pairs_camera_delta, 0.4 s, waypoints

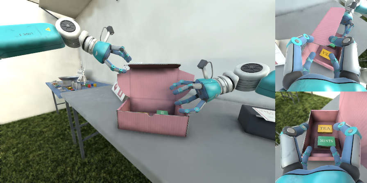R 145 25 338, -91 32 25, 38 47 80, 80, tips 0 -47 123, 46 0 123, 0 47 123, -47 0 123. L -52 -113 387, 86 42 30, 49 -51 -71, 51, tips 0 33 123, 33 0 123, 0 -32 123, -40 0 124. Base. Head 10 14. Camera 226, 0 -97 -25

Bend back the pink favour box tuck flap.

R: position x=+0 y=+6 z=+1 rotation rx=+0.0 ry=-0.2 rz=-0.1 grip=+4 thumb thumb_x=+0 thumb_y=+0 thumb_z=+0 middle middle_x=+0 middle_y=+4 middle_z=+0 ring ring_x=-9 ring_y=+0 ring_z=-2 | L: position x=-6 y=+0 z=-2 rotation rx=+0.1 ry=+0.0 rz=+0.0 grip=+1 thumb thumb_x=+0 thumb_y=+1 thumb_z=+0 index index_x=+0 index_y=+0 index_z=+0 middle middle_x=+0 middle_y=-1 middle_z=+0 ring ring_x=+7 ring_y=+0 ring_z=-1 | base forward=+0 left=+0 turn_left=+0.0
